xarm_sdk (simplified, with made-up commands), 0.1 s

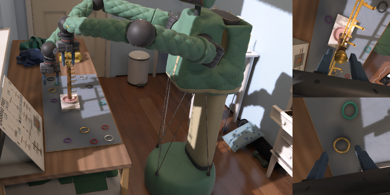R 893 -134 64, 0 -1 -100, -100 0 0, 62. L 802 39 261, 0 0 -100, -99 -13 0, 38. Base. Camera 933 1677 973, -30 -82 -49, -95 30 8
right.set_servo_cartesian([892.6, -134.0, 64.0, -179.9, -0.3, -90.2])
right.set_gripper_position(477)
left.set_servo_cartesian([801.6, 39.4, 260.8, -179.8, 0.0, -82.6])
left.set_gripper_position(297)
base.move(0.0, 0.0, 0.0)

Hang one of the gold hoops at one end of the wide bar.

right.set_servo_cartesian([892.6, -134.0, 63.8, -179.9, -0.4, -90.2])
left.set_servo_cartesian([801.0, 40.2, 260.2, -179.9, 0.0, -82.6])
left.set_gripper_position(235)
base.move(0.0, -0.1, 0.0)
